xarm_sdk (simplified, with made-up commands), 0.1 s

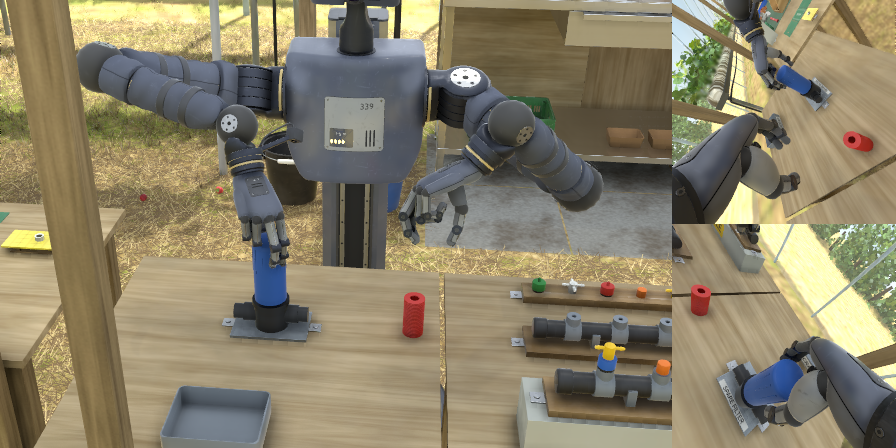R 480 -137 165, 0 -1 -100, 89 45 -1, 68, tips 15 5 124, 24 88 125, 6 88 125, -10 40 66, -22 39 59. L 543 144 235, 31 -5 -95, 6 100 -3, 43, tips 15 -18 124, 24 -76 125, 7 -76 125, -10 -40 66, -22 -39 60. Base. Camera 1762 42 930, -87 -4 -49, -5 100 0
right.set_servo_cartesian([480.4, -136.8, 164.8, -179.7, 0.2, 116.9])
right.set_gripper_position(599)
right.move_thumb(14.9, 5.5, 124.2)
right.move_index(23.9, 88.0, 125.4)
right.move_middle(6.3, 88.3, 125.2)
right.move_ring(-9.8, 40.0, 65.9)
right.move_little(-21.6, 38.8, 59.5)
left.set_servo_cartesian([543.2, 144.2, 234.7, -178.0, 18.0, 177.2])
left.set_gripper_position(383)
left.move_thumb(15.0, -17.5, 124.2)
left.move_index(23.6, -75.8, 125.3)
left.move_middle(6.5, -75.8, 125.3)
left.move_ring(-9.9, -39.8, 66.2)
left.move_little(-21.5, -38.9, 60.0)
base.move(0.0, 0.0, 0.0)

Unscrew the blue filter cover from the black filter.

right.set_servo_cartesian([482.7, -136.3, 165.7, -179.7, 0.2, 93.4])
right.move_thumb(14.9, 5.5, 124.3)
right.move_index(23.9, 87.8, 125.4)
right.move_middle(6.4, 88.5, 125.2)
right.move_ring(-9.9, 39.9, 65.8)
right.move_little(-21.4, 38.7, 59.5)
left.set_servo_cartesian([543.7, 144.0, 234.4, -178.0, 17.9, 177.2])
left.set_gripper_position(385)
left.move_thumb(15.1, -16.8, 124.3)
left.move_index(23.8, -75.1, 125.4)
left.move_middle(6.6, -76.0, 125.4)
left.move_ring(-9.9, -39.7, 66.1)
left.move_little(-21.3, -39.0, 60.1)
base.move(-0.1, 0.0, 0.0)
